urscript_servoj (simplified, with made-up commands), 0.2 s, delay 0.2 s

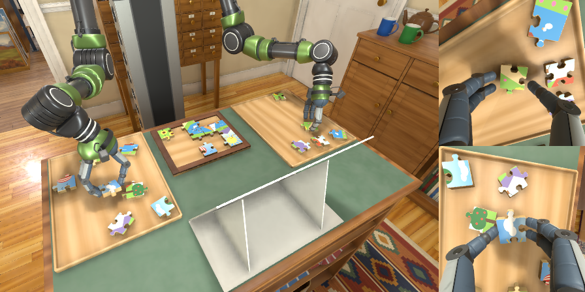R joints 20 13 92 36 -107 63, 563 -334 61, 31 -9 -95, 17 -97 15, 43, tips 0 -30 145, 12 30 147, -12 30 147. L joints 23 16 84 32 -78 125, 578 376 37, 0 1 -100, 85 -53 -1, 52, tips 0 35 145, 12 -34 146, -12 -34 146. Torso joints 638. Base. Camera 1061 -284 585, -64 36 -68, 48 88 2
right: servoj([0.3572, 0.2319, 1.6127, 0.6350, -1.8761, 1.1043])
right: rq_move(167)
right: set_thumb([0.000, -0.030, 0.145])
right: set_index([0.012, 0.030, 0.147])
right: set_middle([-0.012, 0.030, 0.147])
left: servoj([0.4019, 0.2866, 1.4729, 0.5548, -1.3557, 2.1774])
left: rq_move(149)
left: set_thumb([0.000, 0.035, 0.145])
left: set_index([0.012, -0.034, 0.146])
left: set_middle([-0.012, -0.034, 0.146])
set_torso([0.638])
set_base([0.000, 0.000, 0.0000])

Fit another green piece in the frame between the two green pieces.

right: servoj([0.1717, 0.0469, 1.8692, 0.2924, -1.8744, 0.3735])
right: rq_move(197)
right: set_thumb([0.000, -0.025, 0.144])
right: set_index([0.012, 0.026, 0.146])
right: set_middle([-0.012, 0.025, 0.146])
left: servoj([0.4014, 0.2882, 1.4695, 0.5546, -1.3542, 2.1771])
left: rq_move(148)
left: set_thumb([0.000, 0.036, 0.145])
left: set_index([0.012, -0.035, 0.146])
set_base([0.000, 0.000, 0.0004])
